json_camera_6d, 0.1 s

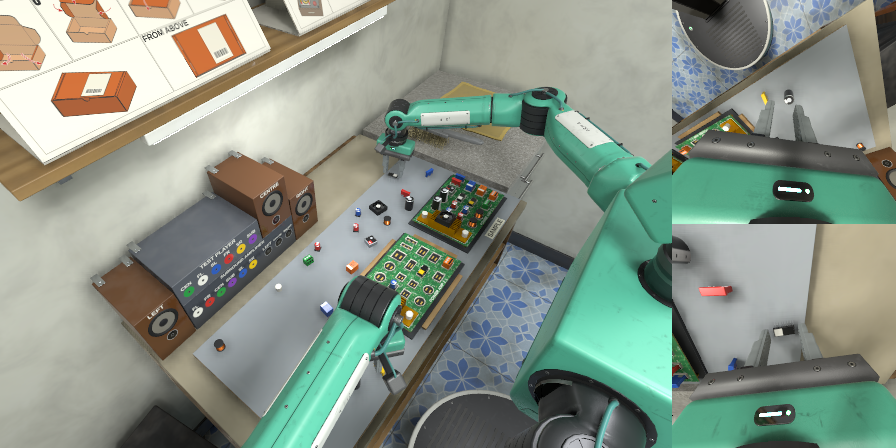R 188 -174 1283, 3 68 73, -89 -31 34, 42. L 57 260 712, 4 69 73, -98 16 -9, 29. Base. Camera 867, -4 -68 -73
{"right": {"position": [0.188, -0.174, 1.283], "rotation": [-0.459, 0.660, -0.595, -0.888, -0.314, 0.335], "gripper": 0.042}, "left": {"position": [0.057, 0.260, 0.712], "rotation": [0.183, 0.710, -0.680, -0.982, 0.163, -0.095], "gripper": 0.029}, "base": [0.000, 0.000, 0.000]}

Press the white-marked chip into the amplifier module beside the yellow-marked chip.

{"right": {"position": [0.188, -0.170, 1.290], "rotation": [-0.459, 0.660, -0.595, -0.888, -0.315, 0.335], "gripper": 0.042}, "left": {"position": [0.057, 0.260, 0.712], "rotation": [0.183, 0.710, -0.680, -0.982, 0.163, -0.095], "gripper": 0.029}, "base": [0.000, 0.000, 0.000]}
